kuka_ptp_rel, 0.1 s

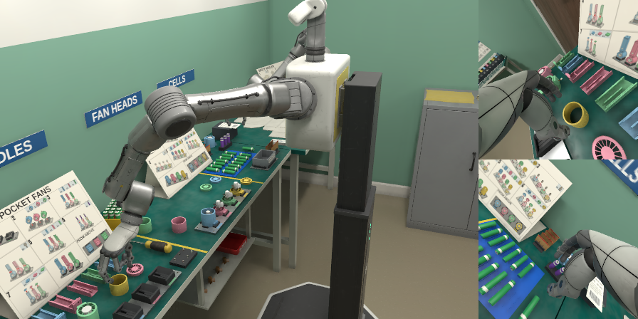R joints 75 92 -119 107 31 -7 67, 573 -498 168, 0 0 -100, 96 26 1, 56, tips 13 15 134, 25 87 136, 7 87 136, -11 43 71. L joints 77 82 -123 90 -123 53 -52, 477 625 80, 0 0 -100, -17 -99 0, 62, tips 12 -12 134, 25 -90 135, 6 -90 135, -11 -43 71. Torso joints 822. Base. Camera -268 1404 863, 37 -84 -40, -92 -39 -4

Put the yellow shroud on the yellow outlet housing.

R: GRIP(56.3)
L: PTP_REL {A1 -1.03, A2 -1.37, A3 0.32, A4 -1.47, A5 0.16, A6 -0.53, A7 0.33}
